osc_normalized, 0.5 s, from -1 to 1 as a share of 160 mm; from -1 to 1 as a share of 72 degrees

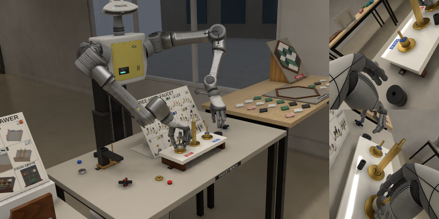R 665 -139 95, -1 -1 -100, 37 93 -1, 25, tips 15 29 134, 27 69 135, 5 70 135, -11 45 61. L 597 211 87, 0 0 -100, -91 41 0, 61, tips 12 -12 134, 25 -90 135, 7 -90 135, -11 -43 71. Base. Camera 1692 -1122 717, -72 63 -30, 67 74 -6

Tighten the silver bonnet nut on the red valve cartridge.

[0.015, 0.006, 0.001, 0.001, -0.006, -0.775, 0.81, -0.006, -0.003, -0.001, 0.000, 0.000, 0.000, 0.000, 0.000, 0.000, 0.000, 0.013, -0.004, 0.000, 0.004, -0.001, 0.000, 0.000, 0.000, -0.18, 0.000, 0.000, 0.000, 0.000, 0.000, 0.000, 0.000, 0.000, 0.000, 0.000, 0.000, 0.000, 0.000, 0.000, 0.000]
